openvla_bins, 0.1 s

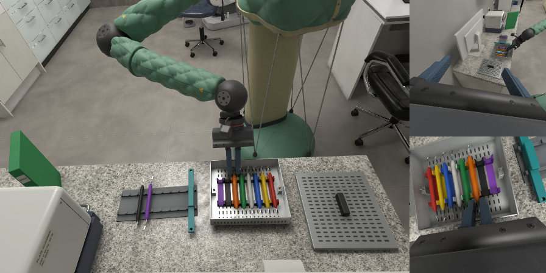R 83 95 727, 6 97 24, -100 5 7, 11. L 654 -159 336, -82 56 9, -23 -47 85, 110. Base. Camera 643, -8 -66 -75

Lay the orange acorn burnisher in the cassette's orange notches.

128 128 128 128 128 128 36 128 128 128 128 128 128 255 128 128 128
